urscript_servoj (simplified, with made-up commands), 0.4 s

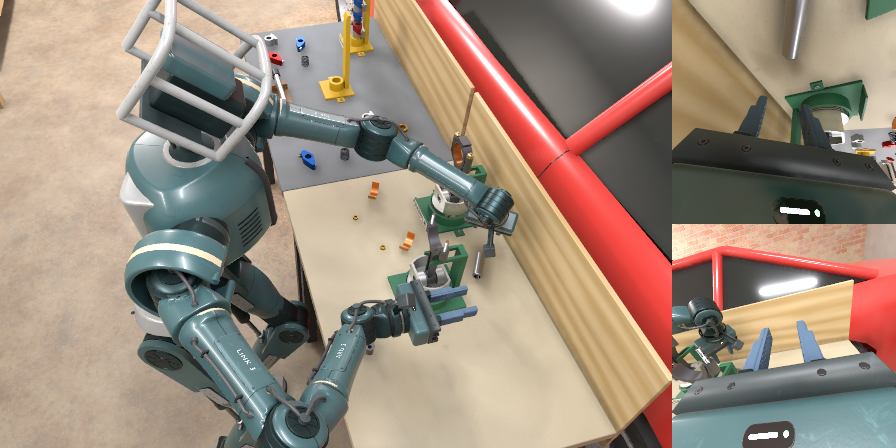R joints 90 50 -119 124 -31 -60 -63, 539 -124 256, 94 34 0, 34 -94 0, 36. L joints 75 8 -81 41 -133 92 -74, 641 205 94, 14 47 -87, -95 31 1, 46. Torso joints 396. Base. Camera 344 -733 1170, -5 65 -76, 100 9 0
right: servoj([1.5772, 0.8736, -2.0747, 2.1556, -0.5403, -1.0507, -1.0928])
right: rq_move(172)
left: servoj([1.3151, 0.1402, -1.4163, 0.7172, -2.3145, 1.6037, -1.2923])
left: rq_move(148)
set_torso([0.396])
set_base([0.000, 0.000, 0.0000])

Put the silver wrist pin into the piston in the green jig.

left: servoj([1.2816, 0.2049, -1.3092, 0.8182, -2.2063, 1.5516, -1.2652])
left: rq_move(167)
set_base([0.000, 0.000, -0.0001])
